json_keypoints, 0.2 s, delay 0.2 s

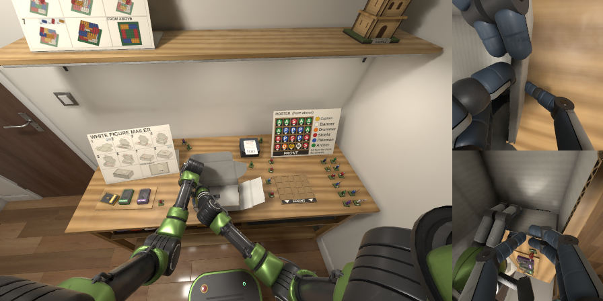R 493 107 85, 34 34 -87, -93 2 -36, 3, tips 0 -11 145, 12 10 146, -12 8 146. L 544 116 25, -7 -22 -97, 6 97 -22, 3, tips 0 2 143, 12 -18 145, -12 -18 145. Base. Head -5 50. Camera 109 -8 894, 64 -6 -76, -10 -100 0
{"right": {"points": [451.6, 66.1, 189.6, 503.3, 107.2, 88.7, 482.1, 107.6, 80.6], "thumb": [0.0, -10.7, 145.3], "index": [11.5, 10.3, 146.4], "middle": [-11.5, 7.7, 145.6]}, "left": {"points": [552.3, 141.7, 142.2, 545.2, 126.7, 22.8, 543.7, 104.4, 27.9], "thumb": [0.0, 1.7, 142.9], "index": [11.5, -18.1, 145.1], "middle": [-11.5, -18.4, 144.8]}, "base": [0.0, 0.0, 0.000], "head": [-0.096, 0.869]}

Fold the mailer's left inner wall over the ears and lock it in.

{"right": {"points": [450.7, 62.6, 170.9, 502.8, 103.2, 70.0, 480.3, 103.7, 61.4], "thumb": [0.0, -11.5, 145.9], "index": [11.5, 10.3, 146.5], "middle": [-11.5, 11.3, 147.2]}, "left": {"points": [552.3, 139.2, 138.8, 545.3, 126.5, 19.3, 544.0, 106.9, 23.1], "thumb": [0.0, -13.3, 134.9], "index": [11.5, 1.6, 136.7], "middle": [-11.5, 2.6, 135.2]}}
